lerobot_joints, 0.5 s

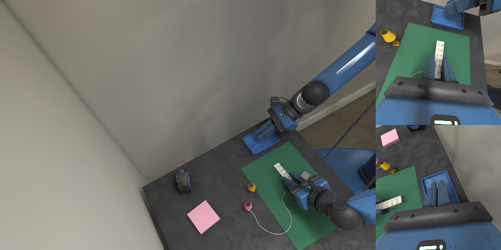R joints -6 -21 87 152 19 35, 429 -211 37, 76 -7 -64, -10 -100 -1, 7. L joints -14 5 59 58 -59 81, 426 -35 23, 9 -77 -64, -99 -11 0, 19. Torso joints 831. Camera 718 204 911, -7 -55 -83, -91 38 -17
{"right_j1.pos": -6.4, "right_j2.pos": -20.9, "right_j3.pos": 87.2, "right_j4.pos": 151.6, "right_j5.pos": 19.1, "right_j6.pos": 35.0, "right_grip.pos": 7, "left_j1.pos": -13.6, "left_j2.pos": 4.8, "left_j3.pos": 59.4, "left_j4.pos": 57.7, "left_j5.pos": -59.1, "left_j6.pos": 80.7, "left_grip.pos": 20, "t1.pos": 830.7}

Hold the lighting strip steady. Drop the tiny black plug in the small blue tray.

{"right_j1.pos": -6.3, "right_j2.pos": -20.4, "right_j3.pos": 85.5, "right_j4.pos": 149.9, "right_j5.pos": 18.0, "right_j6.pos": 36.8, "right_grip.pos": 30, "left_j1.pos": -13.7, "left_j2.pos": 4.5, "left_j3.pos": 60.1, "left_j4.pos": 57.2, "left_j5.pos": -59.2, "left_j6.pos": 81.4, "left_grip.pos": 43, "t1.pos": 830.8}
